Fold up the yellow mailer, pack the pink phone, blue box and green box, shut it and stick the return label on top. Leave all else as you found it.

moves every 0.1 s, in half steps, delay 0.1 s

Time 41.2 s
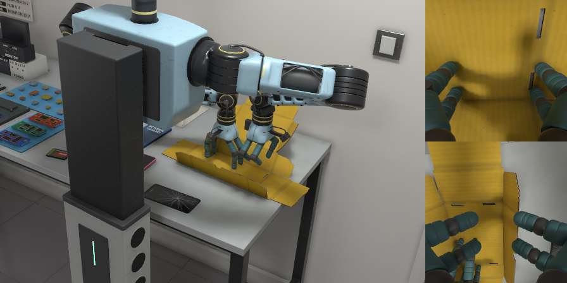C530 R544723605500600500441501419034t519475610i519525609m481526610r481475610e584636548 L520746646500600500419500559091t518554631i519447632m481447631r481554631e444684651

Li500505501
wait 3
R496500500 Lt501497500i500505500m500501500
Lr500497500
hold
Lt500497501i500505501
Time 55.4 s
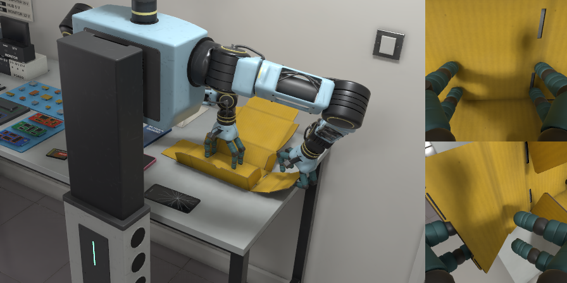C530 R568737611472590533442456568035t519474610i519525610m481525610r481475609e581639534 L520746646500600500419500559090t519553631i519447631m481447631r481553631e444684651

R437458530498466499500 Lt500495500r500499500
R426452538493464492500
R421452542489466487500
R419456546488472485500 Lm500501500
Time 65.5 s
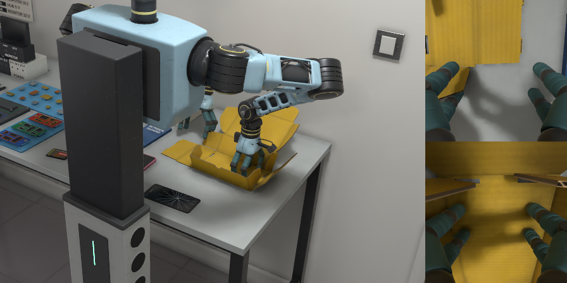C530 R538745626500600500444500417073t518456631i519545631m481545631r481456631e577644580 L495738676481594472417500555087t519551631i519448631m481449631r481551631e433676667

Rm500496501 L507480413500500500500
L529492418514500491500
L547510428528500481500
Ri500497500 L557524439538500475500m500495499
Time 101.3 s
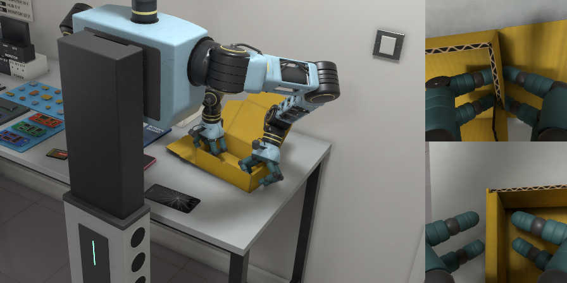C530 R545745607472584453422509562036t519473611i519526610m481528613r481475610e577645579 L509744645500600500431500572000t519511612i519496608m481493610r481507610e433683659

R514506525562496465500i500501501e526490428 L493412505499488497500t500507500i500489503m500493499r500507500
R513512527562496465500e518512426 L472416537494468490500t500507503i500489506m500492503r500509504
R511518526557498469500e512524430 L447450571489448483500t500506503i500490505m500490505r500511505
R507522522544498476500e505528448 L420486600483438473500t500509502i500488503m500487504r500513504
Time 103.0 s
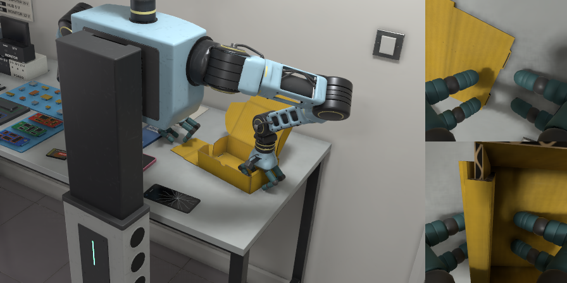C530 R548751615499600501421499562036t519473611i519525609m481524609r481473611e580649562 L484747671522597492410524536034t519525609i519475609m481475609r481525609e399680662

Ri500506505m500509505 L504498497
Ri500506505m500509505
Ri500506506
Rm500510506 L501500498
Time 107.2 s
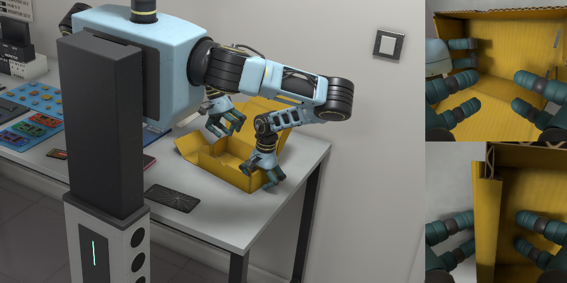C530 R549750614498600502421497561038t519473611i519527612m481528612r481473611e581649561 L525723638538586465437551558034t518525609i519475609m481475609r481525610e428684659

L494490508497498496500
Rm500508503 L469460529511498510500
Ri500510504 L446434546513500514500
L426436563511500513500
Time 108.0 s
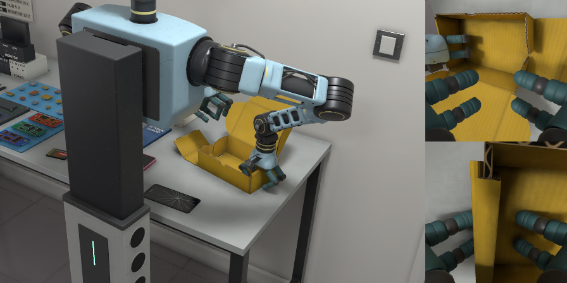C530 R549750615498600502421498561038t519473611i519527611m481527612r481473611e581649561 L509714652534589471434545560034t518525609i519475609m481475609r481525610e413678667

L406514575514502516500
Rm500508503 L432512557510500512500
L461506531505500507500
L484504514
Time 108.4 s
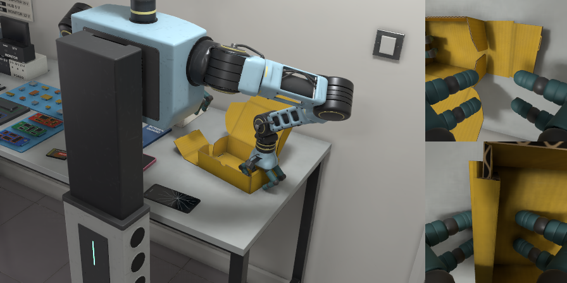C530 R549750615498600502421498561038t519473611i519527611m481527611r481473611e581649561 L494717664527593477431536563034t518525609i519475609m481475609r481525610e404674669

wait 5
Rm500507503 L500502500
hold
hold
L494548508483500484500t500498499i500502499m500502499r500498499
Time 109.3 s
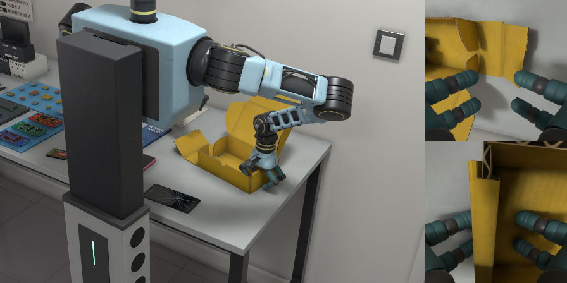C530 R549750615498600502421498561037t519473611i519527611m481527611r481473611e581649561 L492717665526594477431534563034t518525609i519475609m481475609r481525610e403674669

L487596516468500467500t500495498i500507497m500507497r500493497
L484634517460500456500t500498499i500503499m500503499r500497499
L492640511462498455500t500500501i500500501m500500501r500500501
L510622494475498466500r500502501
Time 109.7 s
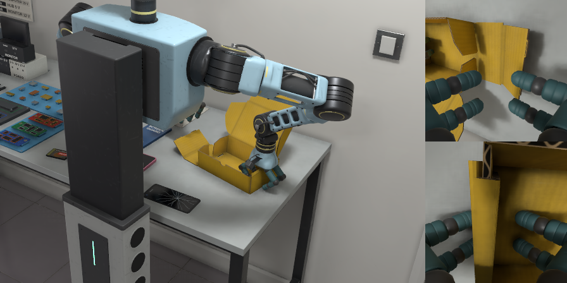C530 R549750615499600502421498561037t519473611i519527611m481527611r481473611e581649561 L491732667540583462439556556026t518522608i519479608m481479608r481521608e397678663

L524594481i500498501
Ri500511505 L523558478
hold
hold
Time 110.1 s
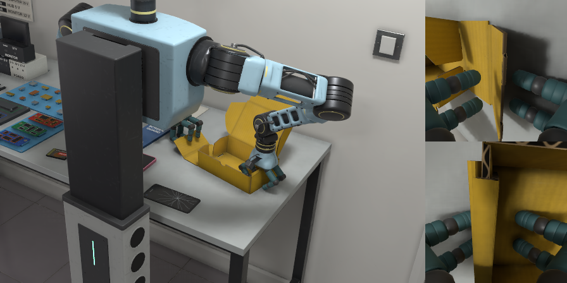C530 R549750615498600502421498561037t519473611i519527611m481527611r481473611e581649561 L494746664549574455445567550030t518523609i519477609m481477609r481523609e401683658

L502504496
hold
Lt500499500
Lt500495500i500505500m500505500r500495500
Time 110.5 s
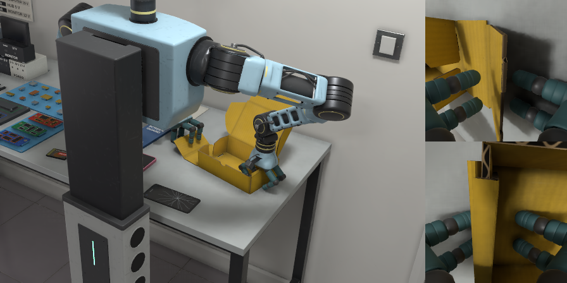C530 R549750615499600502421498561037t519473611i519527611m481527611r481473611e581649561 L494746664549575456445566551030t518523609i519477609m481477609r481523609e401683658

hold
Lt500495500i500505500m500505500
Lt500495500i500505500m500505500r500495500
Lt500495500i500505500m500505500r500495500
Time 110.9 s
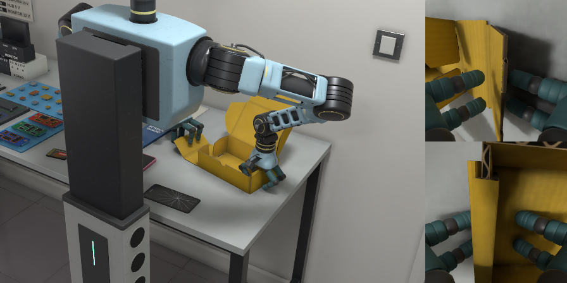C530 R549750615499600502421498561037t519473611i519527611m481527611r481473611e581649561 L494746664549575456445566551020t518519609i519482609m481482609r481519609e401683658

Lt500495500i500505500m500505500r500495500
Lt500494500i500505500m500505500r500495500
Lt500494500i500505500m500505500r500495500
Lt500494499i500505500m500505500r500495500
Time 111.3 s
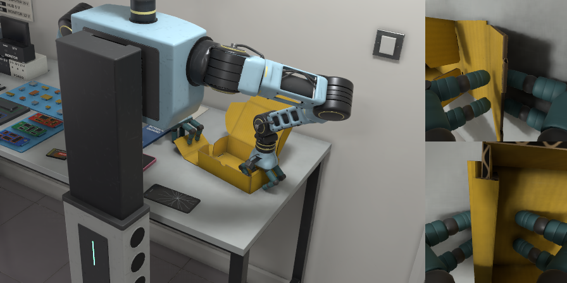C530 R549750615499600502421498561037t519473611i519527611m481527611r481473611e581649561 L494746664549575456445566551008t518512610i519488609m481488609r481513609e401683658

Lt500494499i500505500m500505500r500495500
Lt500494500i500505500m500505500r500495500
Lt500495500i500505500m500505500r500495500
Ri500512505 Lt500501500i500499500m500500499r500495500
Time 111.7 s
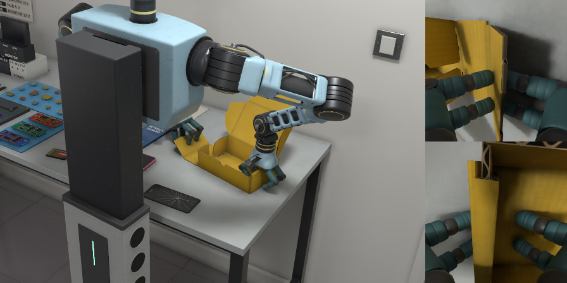C530 R549750615499600502421498561037t519473611i519527611m481527611r481473611e581649561 L494747664549575456445566551000t519507610i519492610m481492610r481509609e401683658

Lt500497497i500504497m500504496r500497497
Lt500494494i500509492m500510492r500492493
Lt500490492i500515488m500515488r500488488
L501502498498500499500t500490492i500515488m500515488r500487488
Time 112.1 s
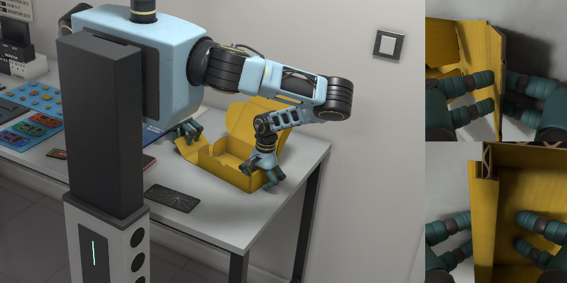C530 R549750615498600502421498561037t519473611i519527611m481527611r481473611e581649561 L495747664549575456445566551000t519507609i519493608m481494608r481507608e401683658

Li500513489
Lm500513489
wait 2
Ri500512506 L504490497505500507500
L505476494512500515500
L510460489519500524500
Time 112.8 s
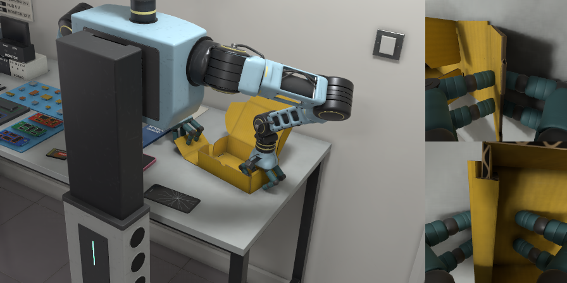C530 R549750615498600502421498561037t519473611i519527611m481527611r481473611e581649561 L495745664547578458443563553000t519506609i519494608m481494608r481507608e401683659

L517450484525500529500
L530434473532500535500
L544422460536500539500
L553426451539498543500
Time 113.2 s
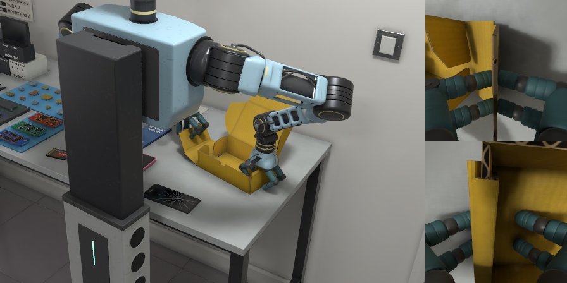C530 R549750615499600502421498561037t519473611i519527611m481527611r481473611e581649561 L498736660531591472433542562000t519506608i519493608m481494609r481506607e407680663

L559442447540498544500
L560460446542498545500t500492494i500513488r500488491
L561474444540500544500
L559488447539500543500
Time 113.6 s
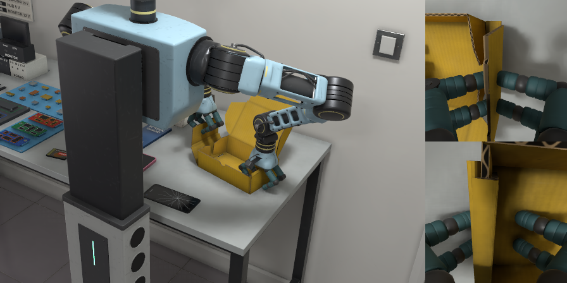C530 R549750615499600502421498561037t519473611i519527611m481527611r481473611e581649561 L507728652507600494426509567000t519506608i519493609m481493609r481506607e428680664

L552496453533500536500
Rm500506503 L537502468524500524500
L517504484509500509500i500514487m500514487r500489492
L487502511489500490500
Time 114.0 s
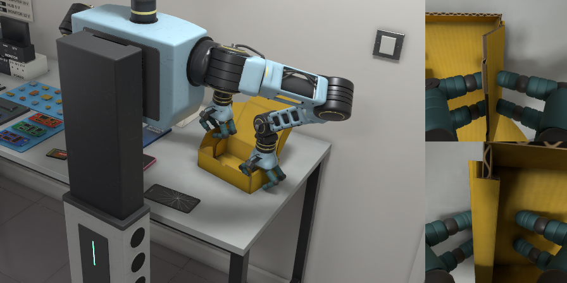C530 R549750615498600502421498561037t519473611i519527611m481527611r481473611e581649561 L513727647490599510427486567000t519507608i519493609m481493609r481507607e445677660

L461504536472500472500
L440512554459500458500
L432522561455500452500
L448520547466500462500
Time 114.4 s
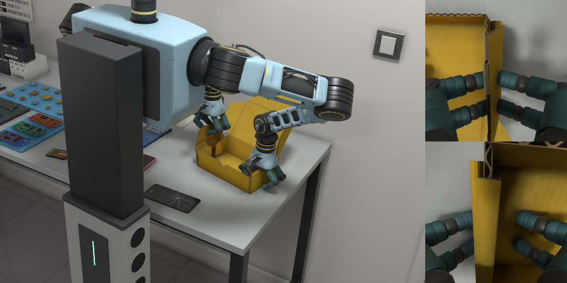C530 R549750615498600502421498561038t519473611i519527611m481527611r481473611e581649561 L506728653509599492427513567000t519506608i519493609m481493609r481506607e426680665

hold
hold
L499500502
hold
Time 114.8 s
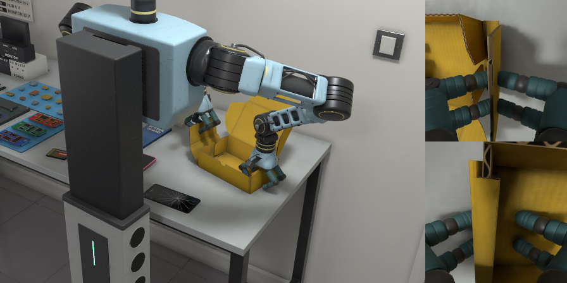C530 R549750615498600502421497561038t519473611i519527611m481527611r481473611e581649561 L503730656519597483429525565000t519506608i519493609m481494609r481506607e417680665

hold
Lt500496498i500508494m500508494r500494496
Lt500500499i500500501m500501500r500500499
Lt500502500i500498500m500498500r500502500
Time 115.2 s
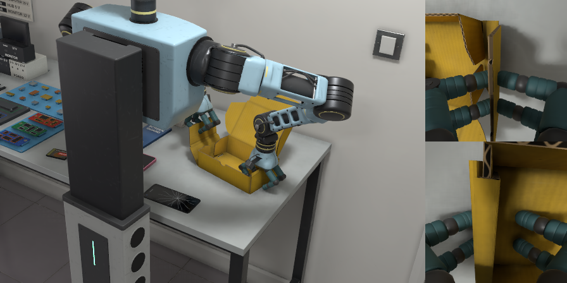C530 R549750615498600502421498561038t519473611i519527611m481527611r481473611e581649561 L503730656519597483429525565000t519507608i519493609m481493609r481507608e416680665

Lt500504500i500496500m500496500r500504500
Rm500505503 Lt500510500i500489499m500489499r500510500
Lt500522503i500478501m500477501r500522503
Lt500526510i500472510m500472510r500527512
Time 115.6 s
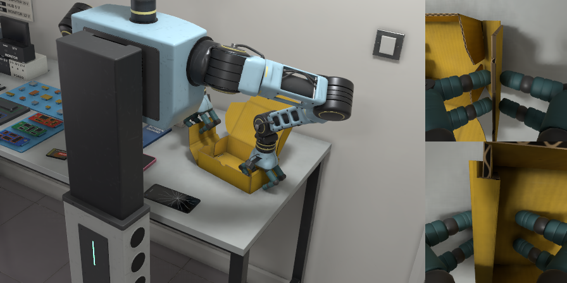C530 R549750615498600502421498561038t519473611i519527611m481527611r481473611e581649561 L503730656519597484428525565018t519517609i519483610m481483610r481516609e416680665

Lt500519509i500478510m500478510r500522512
Lt500511508i500487508r500513508
Ri500512505 Lm500495503
Rm500505502
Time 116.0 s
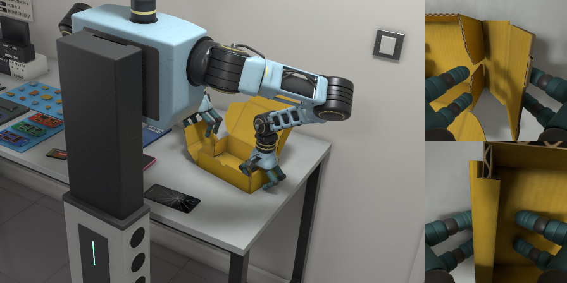C530 R549750615498600502421498561038t519473611i519527611m481527611r481473611e581649561 L503730656519597484428525565059t519538620i519462620m481462620r481537620e416680665

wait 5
L495482504
L486448513
L470428527497500496500
L450428544492500494500
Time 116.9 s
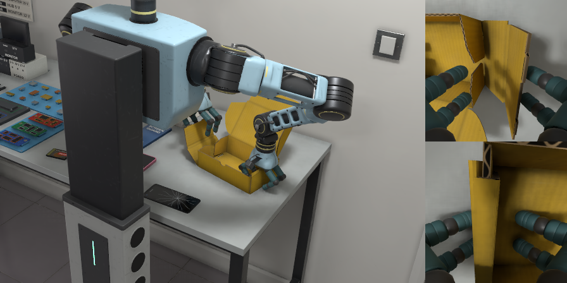C530 R549750615498600502421498561037t519473611i519527611m481527611r481473611e581649561 L502725658519597484428525565060t519538620i519462620m481462620r481538620e414678667

L440446554489500490500
L439464556489500490500
L453480543492500494500
Rm500505502 L473490526
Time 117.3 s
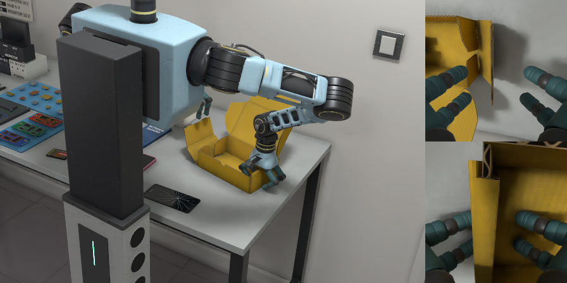C530 R549750615498600502421498561037t519473611i519527611m481527611r481473611e581649561 L492716666525595479430532564060t519538620i519462620m481462620r481538620e403673669

L488498510498500499500
hold
hold
hold
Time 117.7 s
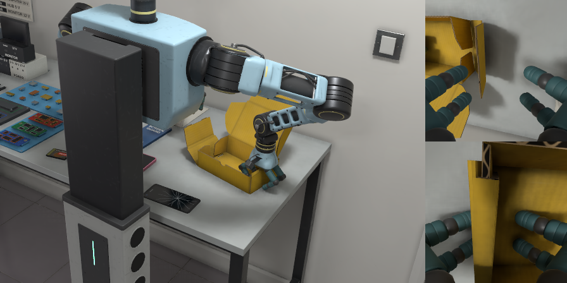C530 R549750615498600502421498561037t519473611i519527611m481527611r481473611e581649561 L490716668526594478430534563060t519538620i519462620m481462620r481538620e401673669

R501506494496502495500t500503498i500503502m500499500r500503498
R501496489494504495500i500499499m500498498
R499492481489510490500t500503498i500497498m500497498e499506497
R496490473489514487500t500504499r500503499e497514494
R494496477492512489500t500505500i500497498m500496499r500504499
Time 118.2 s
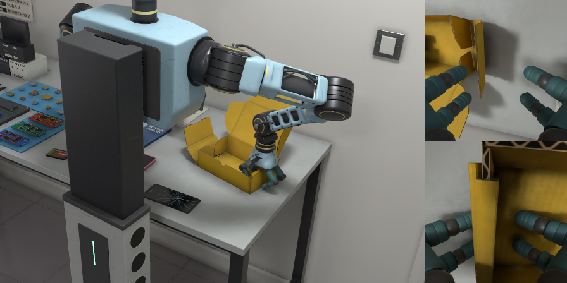C530 R549750613501600498423502564033t519476609i519526610m481525610r481476610e581650561 L490716668525594478430534563060t519538620i519462620m481462620r481538620e401673670

R495508484495508493500t500505500i500496499m500496499r500505499
R498518495t500505500i500495500m500495500r500505500
R498522499t500505500i500495500m500495500r500505500
R501522498t500505500i500495500m500495500r500505500
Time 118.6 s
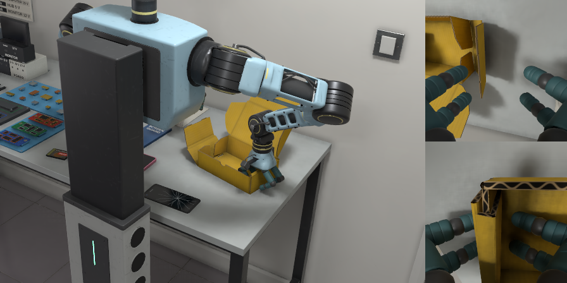C530 R548750611505600495426507567023t519482609i519521608m481521608r481481609e580652561 L490715668526594478430534563060t519538620i519462620m481462620r481538620e401673670

R502524496t500505500i500496501m500496501r500505500
R503522495t500499500i500497502m500497502r500505500
Rt500499500r500499500
Ri500498503m500498503r500499500
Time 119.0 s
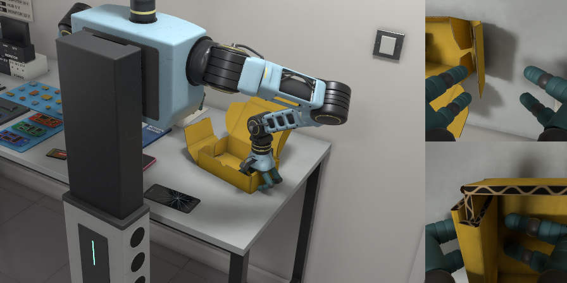C530 R548751611505600496426506567015t519484609i519515606m481515606r481484609e580652561 L490716668526594478430534563060t519538620i519462620m481462620r481538620e401673669

Ri500499504m500498504
Ri500499504
Ri500504504m500499504
Rm500499504
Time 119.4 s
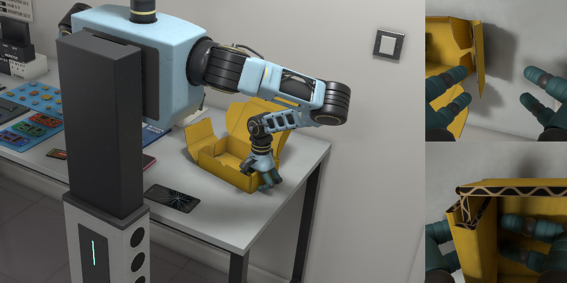C530 R548752611505600496426507567012t519483609i519511605m481510605r481483609e579653561 L490716668526594478430534563060t519538620i519462620m481462620r481538620e401673670

Rm500499504
Rm500499504
Rm500503504
R505508494i500502502m500502502
R507494495t500499500i500500501m500501500r500501500
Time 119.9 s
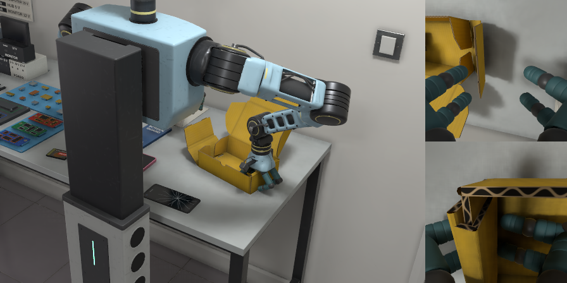C530 R548752611505600495426507567012t519484608i519512604m481508605r481484608e579653561 L490716668526594478430534563060t519538620i519462620m481462620r481538620e401673670

R505482494493500505500t500497500i500502500m500503500r500498500
R502472492484502514500t500496500i500503500m500504500r500496500
R494470490472502524500t500498500
R490476488466504530500t500499500i500503501m500506501r500498500
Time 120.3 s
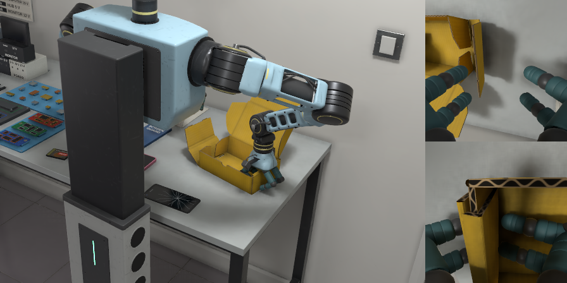C530 R549749610501599490426507567017t519481609i519514605m481511605r481482609e580651561 L490716668525594478430534563060t519538620i519462620m481462620r481538620e401673670

R488482489463504532500i500503502m500506502
R486486488462504534500i500503503m500506503
R486486488462504534500i500503503
R485488485461504536500t500499500i500503502m500503502
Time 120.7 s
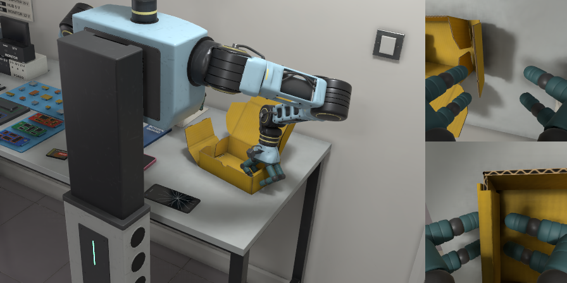C530 R547746608483594469426508567020t519481609i519517607m481517607r481480609e579652566 L490716668526594478430534563060t519538620i519462620m481462620r481538620e401673670

R485488485461504536500m500502501
R485488485462504534500i500502501m500502501
R488494489466504525500
R493508492476502512500
